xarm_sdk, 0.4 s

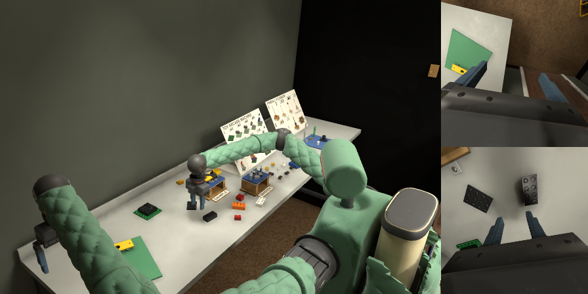R 708 19 74, 0 0 -100, -100 6 -1, 47. L 563 696 318, 0 0 -100, 0 100 0, 110. Base. Camera -234 1013 1009, 57 -70 -43, -77 -64 2
right.set_servo_cartesian([708.1, 19.3, 74.0, -179.7, -0.1, -93.4])
right.set_gripper_position(367)
left.set_servo_cartesian([562.7, 695.7, 317.9, -180.0, -0.1, -179.9])
left.set_gripper_position(850)
base.move(0.0, 0.0, 0.0)

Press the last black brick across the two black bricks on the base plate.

right.set_servo_cartesian([663.9, -11.4, 53.0, -180.2, 0.0, -94.9])
left.set_servo_cartesian([563.0, 695.9, 317.5, -180.1, -0.1, -179.9])
